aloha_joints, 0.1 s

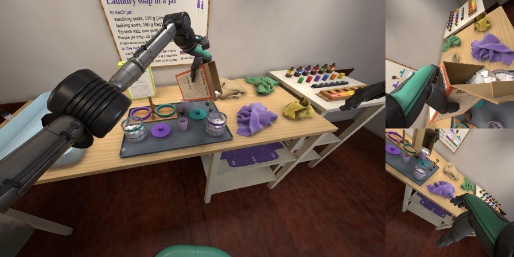R joints 4 67 41 122 84 -96 6, 396 -394 291, 0 1 -100, 97 25 0, 96, tips 15 -12 123, 21 106 124, 4 106 125, -13 107 122, -28 104 102. L joints 93 -2 -45 33 56 -69 -22, 722 -1 250, 12 5 -99, -70 71 -5, 54, tips 13 -5 124, 22 -75 126, 4 -75 125, -12 -75 122, -28 -88 110. Torso joints 242. Base. Head 3 37. Camera 143 4 497, 71 4 -70, 5 -100 -1
[1.617, -0.026, -0.791, 0.575, 0.979, -1.198, -0.384, 0.57, 0.013, -0.005, 0.124, 0.022, -0.075, 0.126, 0.004, -0.075, 0.125, -0.012, -0.075, 0.122, -0.028, -0.088, 0.110, 0.066, 1.175, 0.722, 2.129, 1.461, -1.674, 0.100, 1.00, 0.015, -0.012, 0.123, 0.021, 0.106, 0.124, 0.004, 0.106, 0.125, -0.013, 0.107, 0.122, -0.028, 0.104, 0.102, 0.242, 0.000, 0.000, 0.000, 0.050, 0.645]

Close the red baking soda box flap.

[1.595, 0.088, -0.779, 0.771, 1.090, -1.262, -0.134, 0.41, 0.013, -0.036, 0.120, 0.021, -0.058, 0.122, 0.005, -0.065, 0.122, -0.012, -0.071, 0.121, -0.028, -0.089, 0.109, 0.069, 1.177, 0.725, 2.130, 1.464, -1.678, 0.102, 1.00, 0.015, -0.013, 0.123, 0.021, 0.106, 0.124, 0.004, 0.106, 0.125, -0.013, 0.107, 0.122, -0.028, 0.104, 0.102, 0.241, 0.000, 0.000, 0.000, 0.049, 0.645]
